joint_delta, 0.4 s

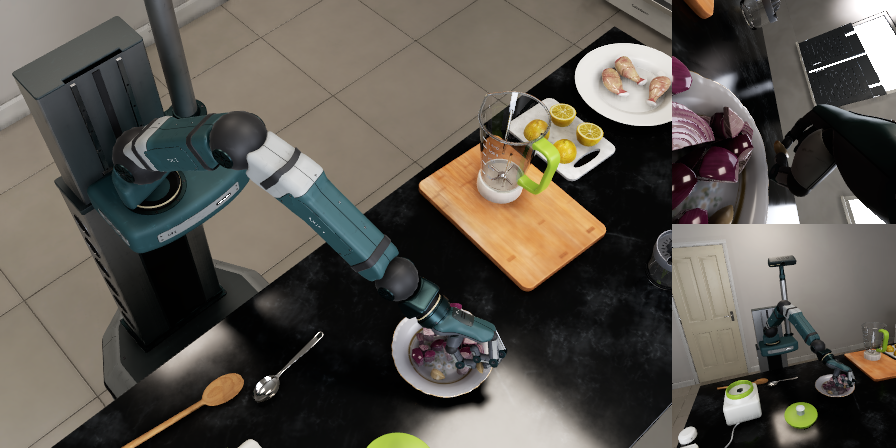R joints -16 46 80 -6 -33, 796 205 964, 51 -19 -84, 70 65 28, 3, tips 18 33 106, 18 58 109, 6 44 68. Torso joints 600. Camera 1114 -378 2320, -44 36 -82, 66 75 -3

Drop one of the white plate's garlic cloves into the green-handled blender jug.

R499493502503499498t499501499i500497499m500500500
